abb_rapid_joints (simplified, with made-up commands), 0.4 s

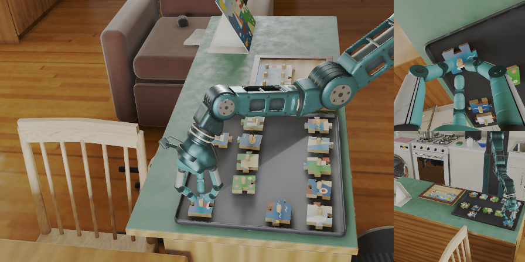R joints -15 51 50 10 -62 165, 674 178 56, 0 0 -100, -88 -48 0, 22, tips 0 -20 153, 17 10 153, -17 10 152. Torso joints 625. Base. Camera 618 1096 879, 5 -82 -57, -100 0 -7
MoveAbsJ [-15.1,51.0,49.9,9.9,-62.0,165.0], v10, fine, tool0;
g_MoveTo 22.4;
Set_thumb [0.0,-19.6,152.6];
Set_index [16.8,9.7,152.8];
Set_middle [-17.0,9.8,152.1];
Set_torso [624.7];
Set_base [0.0,0.0,0.0];

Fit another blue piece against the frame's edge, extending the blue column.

MoveAbsJ [-14.9,50.9,45.7,10.4,-57.8,164.0], v60, fine, tool0;
g_MoveTo 15.0;
Set_thumb [0.0,-15.6,150.6];
Set_index [10.8,6.7,149.8];
Set_middle [-13.0,6.8,150.1];
